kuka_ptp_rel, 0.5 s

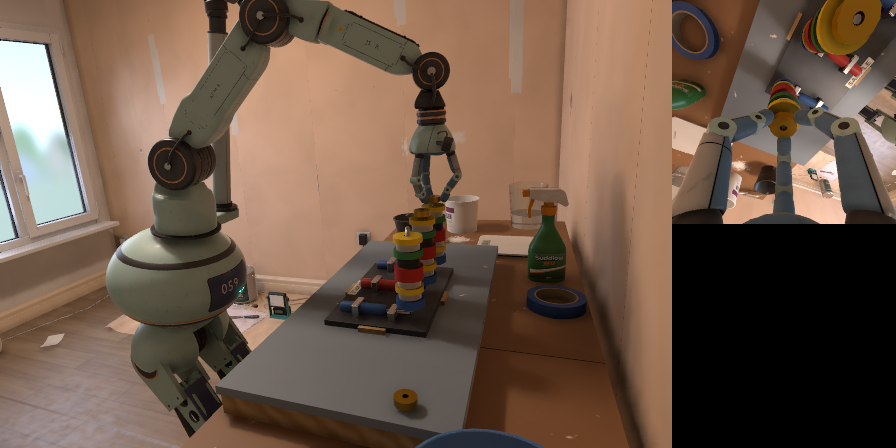R joints -12 28 83 -2 61 -166, 531 117 1001, -1 0 -100, -100 1 1, 29, tips 0 -22 147, 20 11 146, -20 12 146. Torso joints 263. Base. Camera 713 -817 1196, -39 88 -25, 92 38 -8

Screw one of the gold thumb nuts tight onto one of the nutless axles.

PTP_REL {A1 0.00, A2 -0.05, A3 0.08, A4 0.11, A5 -0.16, A6 30.85}
GRIP(12.5)
SET_thumb({thumb_x 0.0, thumb_y 1.9, thumb_z -1.6})
SET_index({index_x -6.1, index_y -3.2, index_z -1.7})
SET_middle({middle_x 4.8, middle_y -2.8, middle_z -1.7})
